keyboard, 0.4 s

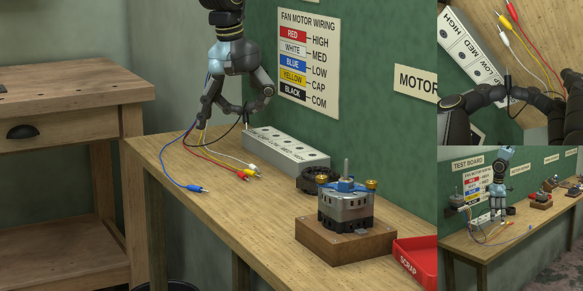R 46 408 1583, 15 98 11, -97 12 21, 5, tips 0 -18 158, 30 96 176, 0 10 161, -30 95 176. Camera 522, -1 29 96, 100 3 0

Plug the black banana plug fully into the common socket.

> d24 r11 w48 i16 e4 l3 x5
